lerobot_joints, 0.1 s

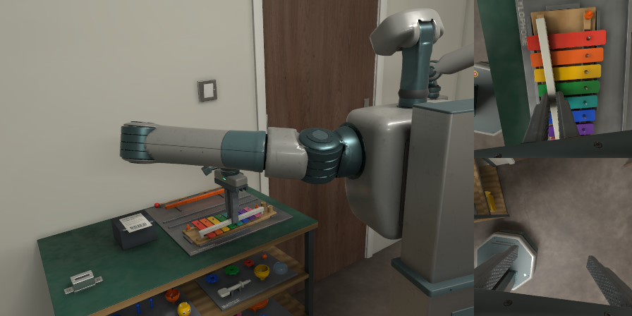R joints -16 128 14 126 119 -66 40, 436 -393 1032, 0 0 -100, 0 -100 0, 128. L joints 109 70 -123 131 -95 75 -8, 435 369 851, 1 0 -100, 93 37 1, 13. Torso joints 646. Base. Camera -678 619 1421, 93 -23 -30, -26 -96 -6
{"right_j1.pos": -15.5, "right_j2.pos": 128.0, "right_j3.pos": 14.5, "right_j4.pos": 125.6, "right_j5.pos": 118.8, "right_j6.pos": -66.2, "right_j7.pos": 39.7, "right_grip.pos": 100, "left_j1.pos": 109.3, "left_j2.pos": 69.9, "left_j3.pos": -122.7, "left_j4.pos": 131.0, "left_j5.pos": -95.2, "left_j6.pos": 74.7, "left_j7.pos": -8.2, "left_grip.pos": 10, "t1.pos": 645.7, "forward.pos": 0.0, "left.pos": 0.0, "turn_left.pos": 0.0}

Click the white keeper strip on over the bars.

{"right_j1.pos": -15.6, "right_j2.pos": 128.0, "right_j3.pos": 14.5, "right_j4.pos": 125.6, "right_j5.pos": 118.9, "right_j6.pos": -66.2, "right_j7.pos": 39.7, "right_grip.pos": 100, "left_j1.pos": 109.0, "left_j2.pos": 69.9, "left_j3.pos": -122.8, "left_j4.pos": 130.8, "left_j5.pos": -95.4, "left_j6.pos": 74.5, "left_j7.pos": -8.4, "left_grip.pos": 0, "t1.pos": 645.7, "forward.pos": -0.1, "left.pos": 0.1, "turn_left.pos": 0.0}
